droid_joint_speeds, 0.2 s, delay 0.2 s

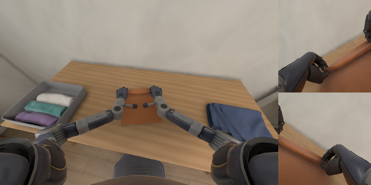R joints 54 39 -106 90 -41 -42 94, 582 -100 834, 61 13 -78, 79 2 62, 1, tips 17 43 122, 21 60 126, 4 58 125, -13 53 122, -28 55 109. L joints 49 44 -112 92 -40 -55 101, 570 101 834, 62 -7 -78, -79 -5 -62, 3, tips 16 -42 122, 21 -60 125, 4 -60 125, -13 -55 122, -28 -57 109. Torso joints 571. Base. Head 0 52. Camera 109 0 1425, 62 0 -79, 0 -100 0

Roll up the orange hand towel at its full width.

[-0.26, 0.44, 0.13, 0.16, 1.36, -0.22, -0.67, 1.00, 0.000, -0.017, 0.007, 0.001, 0.009, 0.005, -0.001, 0.009, 0.004, 0.000, 0.000, 0.000, 0.000, 0.000, 0.000, -0.15, 0.30, 0.27, 0.18, 1.22, 0.00, -0.70, 1.00, 0.000, 0.000, 0.000, 0.000, 0.000, 0.000, 0.000, 0.000, 0.000, 0.000, 0.000, 0.000, 0.000, 0.000, 0.000, 0.000, 0.000, 0.000, 0.00, 0.00, 0.00]
